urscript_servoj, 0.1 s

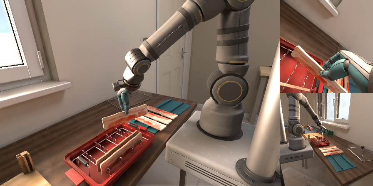R joints -23 -3 18 132 -41 41 89, 362 170 146, -9 3 -100, 94 -33 -10, 2, tips 13 32 105, 17 45 106, 3 46 105. Torso joints 551. Base. Camera -16 537 410, 60 -73 -34, -78 -62 -3
servoj([-0.3960, -0.0442, 0.3091, 2.3021, -0.7198, 0.7219, 1.5532])
rq_move(250)
set_thumb([0.013, 0.032, 0.105])
set_index([0.017, 0.045, 0.106])
set_middle([0.003, 0.046, 0.105])
set_torso([0.551])
set_base([0.000, 0.000, 0.0000])

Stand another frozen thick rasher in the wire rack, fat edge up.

servoj([-0.4866, 0.0266, 0.4101, 2.2977, -0.9538, 0.6655, 1.7142])
rq_move(255)
set_thumb([0.014, 0.044, 0.100])
set_index([0.017, 0.038, 0.103])
set_middle([0.003, 0.043, 0.104])
set_base([0.000, 0.000, -0.0001])
